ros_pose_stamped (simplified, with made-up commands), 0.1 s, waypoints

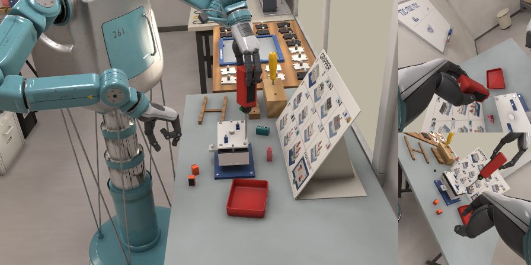R 411 -248 992, 0 0 -100, 57 82 0, 17, tips 15 24 124, 15 69 125, 7 44 74. L 541 -34 1112, 0 0 -100, -80 60 0, 37, tips 14 -21 124, 25 -73 126, 7 -72 125. Base. Camera 1039 -1012 1599, -49 71 -51, 85 52 -9
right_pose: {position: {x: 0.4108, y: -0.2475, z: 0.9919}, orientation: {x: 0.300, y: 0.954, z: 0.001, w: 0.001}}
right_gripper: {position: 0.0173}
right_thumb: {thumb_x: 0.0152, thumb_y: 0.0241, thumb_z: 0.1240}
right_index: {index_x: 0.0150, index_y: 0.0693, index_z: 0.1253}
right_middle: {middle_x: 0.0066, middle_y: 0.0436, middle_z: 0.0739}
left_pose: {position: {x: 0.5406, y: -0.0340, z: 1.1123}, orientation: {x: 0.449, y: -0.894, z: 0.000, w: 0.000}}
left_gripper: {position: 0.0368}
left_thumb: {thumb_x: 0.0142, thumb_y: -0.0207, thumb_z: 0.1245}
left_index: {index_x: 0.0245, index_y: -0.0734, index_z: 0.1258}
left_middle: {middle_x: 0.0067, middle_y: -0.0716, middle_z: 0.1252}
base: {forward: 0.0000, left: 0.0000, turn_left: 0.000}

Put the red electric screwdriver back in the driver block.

right_pose: {position: {x: 0.4104, y: -0.2473, z: 0.9927}, orientation: {x: 0.303, y: 0.953, z: 0.001, w: 0.001}}
right_gripper: {position: 0.0169}
right_thumb: {thumb_x: 0.0153, thumb_y: 0.0239, thumb_z: 0.1240}
right_index: {index_x: 0.0152, index_y: 0.0694, index_z: 0.1253}
right_middle: {middle_x: 0.0065, middle_y: 0.0436, middle_z: 0.0740}
left_pose: {position: {x: 0.5401, y: -0.0340, z: 1.1127}, orientation: {x: 0.442, y: -0.897, z: -0.001, w: 0.000}}
left_gripper: {position: 0.0221}
left_thumb: {thumb_x: 0.0167, thumb_y: -0.0441, thumb_z: 0.1185}
left_index: {index_x: 0.0223, index_y: -0.0575, index_z: 0.1218}
left_middle: {middle_x: 0.0061, middle_y: -0.0617, middle_z: 0.1218}
base: {forward: -0.0006, left: 0.0004, turn_left: 0.000}
